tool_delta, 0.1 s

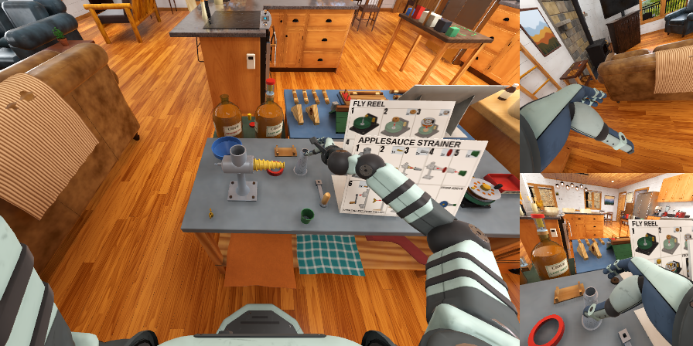R 198 497 538, -49 68 54, 69 -8 72, 65, tips 12 0 104, 19 78 106, 5 79 105, -8 34 55. L -445 108 275, -28 87 40, 82 0 57, 81, tips 13 10 103, 18 -89 104, 3 -89 105, -11 -90 102. Base. Head 0 50. Camera 679, 0 77 64, 100 0 0

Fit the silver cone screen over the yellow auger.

R459512529502505509501t500500500i500500500m500500500r500500500 L500500500 B500500500
